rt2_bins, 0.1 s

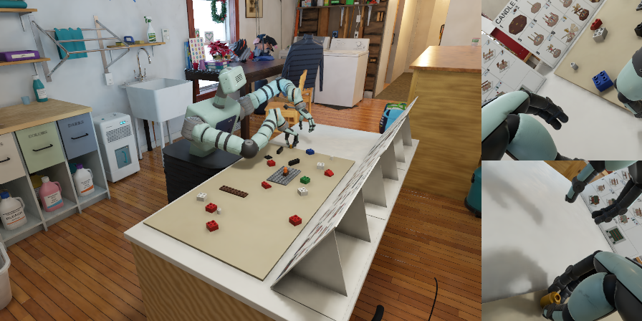R 500 163 828, 0 0 -100, 80 61 0, 9, tips 12 26 105, 20 49 106, 5 47 106. L 539 260 901, 0 0 -100, -98 21 0, 48, tips 13 -9 104, 20 -69 105, 5 -70 105. Base. Camera 1157 -1291 1459, -52 75 -41, 83 56 -2

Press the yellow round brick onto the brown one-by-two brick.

0 128 128 128 128 128 128 255 128 128 128 128 128 128 128 128 128 128 128 128 128 128 128 103 128 128 128 128 128 128 128 128 128 128 128 128
